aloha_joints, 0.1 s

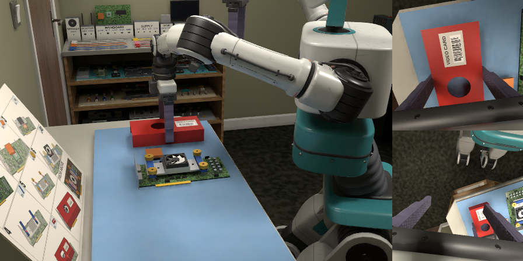R joints 145 38 -106 106 -44 98 -115, 339 -155 1126, 0 0 -100, 0 100 0, 128. L joints 110 6 -116 73 -63 75 -94, 513 17 891, 0 0 -100, -47 88 0, 105. Torso joints 298. Base. Camera 137 1061 1393, 24 -88 -41, -97 -26 0
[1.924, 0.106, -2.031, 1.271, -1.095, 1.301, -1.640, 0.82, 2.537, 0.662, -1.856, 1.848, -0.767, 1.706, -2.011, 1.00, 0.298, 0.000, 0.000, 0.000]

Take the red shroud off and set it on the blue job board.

[1.916, 0.106, -2.034, 1.273, -1.100, 1.293, -1.638, 0.73, 2.537, 0.662, -1.856, 1.848, -0.767, 1.706, -2.011, 1.00, 0.298, 0.000, 0.000, 0.000]
